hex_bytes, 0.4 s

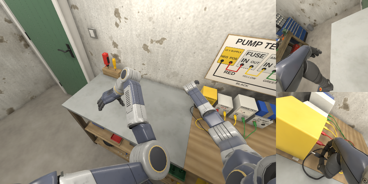R 446 654 456, 11 99 12, 88 -4 -47, 0, tips 17 36 106, 19 57 109, 6 45 62, -10 43 56, -22 42 51. L -144 490 375, 0 100 1, 100 -1 3, 96, tips 15 12 123, 21 -106 124, 4 -106 125, -13 -107 122, -28 -104 102. Base. Camera 686, 0 72 70, 100 0 0

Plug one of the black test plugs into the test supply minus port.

87D7FE80E800800800FFC800800800800800800800800800800800800800800800800800800800800800000800800800800800800800800800800800800800800800800800800
